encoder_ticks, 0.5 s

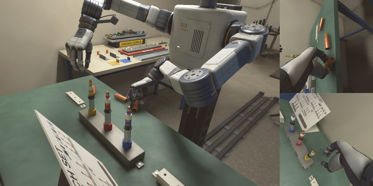R joints 112 48 -109 106 85 -51 32, 581 -150 231, 1 0 -100, 87 50 1, 22, tips 15 28 124, 24 65 126, 6 65 125, -9 40 66, -21 39 59. L joints 72 4 -111 122 19 -95 63, 363 -74 22, 38 31 -87, -63 78 0, 20, tips 16 -31 124, 24 -66 125, 8 -65 125, -9 -40 58, -21 -40 53. Torso joints 686. Base. Camera 879 488 502, -60 -64 -48, -75 66 7
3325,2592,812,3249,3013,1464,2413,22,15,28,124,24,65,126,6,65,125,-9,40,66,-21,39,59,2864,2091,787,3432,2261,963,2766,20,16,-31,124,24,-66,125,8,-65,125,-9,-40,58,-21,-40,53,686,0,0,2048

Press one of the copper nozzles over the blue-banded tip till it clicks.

3327,2593,812,3250,3014,1463,2412,22,15,27,123,24,65,126,6,65,125,-10,40,65,-21,39,59,2936,2348,963,3494,2497,1212,2685,5,20,-69,105,21,-47,118,5,-44,115,-10,-41,56,-21,-41,51,686,0,0,2048
